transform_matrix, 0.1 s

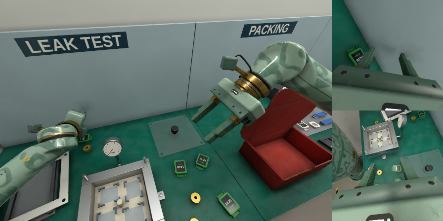R 396 -190 223, 2 72 -70, 100 -2 0, 60. L 688 169 92, 89 4 -45, 39 -56 73, 63. Base. Camera 195 -27 474, 74 -25 -63, -32 -95 0
right matrix: 0.015 1.000 0.018 0.396 0.698 -0.024 0.716 -0.190 0.716 0.002 -0.698 0.223; gripper: 0.060
left matrix: 0.222 0.391 0.893 0.688 0.831 -0.556 0.037 0.169 0.511 0.734 -0.448 0.092; gripper: 0.063
base: 0.000 0.000 0.000

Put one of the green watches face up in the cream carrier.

right matrix: 0.016 1.000 0.018 0.396 0.697 -0.024 0.716 -0.190 0.717 0.001 -0.698 0.223
left matrix: 0.227 0.545 0.807 0.684 0.831 -0.540 0.131 0.170 0.508 0.641 -0.576 0.085
